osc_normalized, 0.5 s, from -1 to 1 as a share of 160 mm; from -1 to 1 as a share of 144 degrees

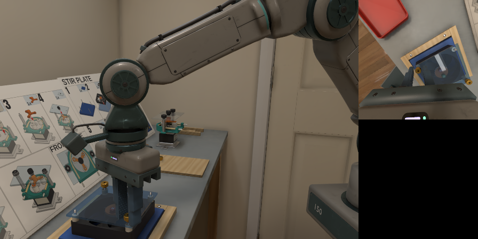R 647 134 74, -1 0 -100, 69 -72 -1, 24. Base. Camera 609 586 341, -10 -97 -22, -100 10 2

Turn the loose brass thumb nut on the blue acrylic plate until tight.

[-0.001, -0.003, 0.002, 0.003, -0.001, 0.413, 0.57, 0.000, 0.000, 0.000]
